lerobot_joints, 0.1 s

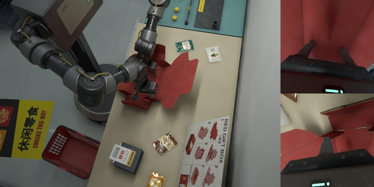R joints 93 15 -118 96 -57 -15 68, 561 -121 99, 27 4 -96, -94 -19 -27, 0. L joints 82 -1 -118 87 -62 -7 99, 453 20 15, 0 0 -100, -98 -19 0, 84. Torso joints 814. Base. Camera 838 -539 1288, -26 31 -91, 88 47 -9
{"right_j1.pos": 93.0, "right_j2.pos": 15.3, "right_j3.pos": -118.4, "right_j4.pos": 96.4, "right_j5.pos": -57.1, "right_j6.pos": -14.7, "right_j7.pos": 68.4, "right_grip.pos": 0, "left_j1.pos": 81.8, "left_j2.pos": -1.2, "left_j3.pos": -117.9, "left_j4.pos": 87.1, "left_j5.pos": -61.9, "left_j6.pos": -6.7, "left_j7.pos": 99.3, "left_grip.pos": 77, "t1.pos": 813.8, "forward.pos": 0.0, "left.pos": 0.0, "turn_left.pos": 0.0}

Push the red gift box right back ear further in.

{"right_j1.pos": 91.6, "right_j2.pos": 17.6, "right_j3.pos": -120.3, "right_j4.pos": 105.7, "right_j5.pos": -55.2, "right_j6.pos": -26.0, "right_j7.pos": 72.7, "right_grip.pos": 0, "left_j1.pos": 80.7, "left_j2.pos": -1.5, "left_j3.pos": -118.6, "left_j4.pos": 85.5, "left_j5.pos": -61.1, "left_j6.pos": -6.9, "left_j7.pos": 98.2, "left_grip.pos": 77, "t1.pos": 814.2, "forward.pos": 0.0, "left.pos": 0.0, "turn_left.pos": 0.0}
